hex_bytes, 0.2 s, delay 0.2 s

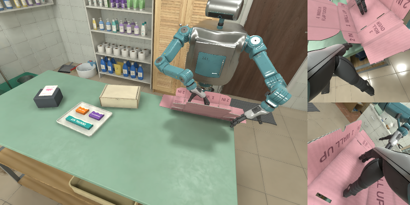R 309 670 812, -2 100 -10, 95 -1 -30, 96, tips 15 -12 123, 21 106 124, 3 106 124. L 575 660 639, 25 97 0, 97 -25 1, 96, tips 15 13 123, 27 -144 97, 4 -153 101. Base. Camera 1465, 2 63 78, 100 -3 0

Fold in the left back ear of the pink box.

80080080080080080000080080080080080080080680C80680080080080080080000080080080080980F803800800800800800800
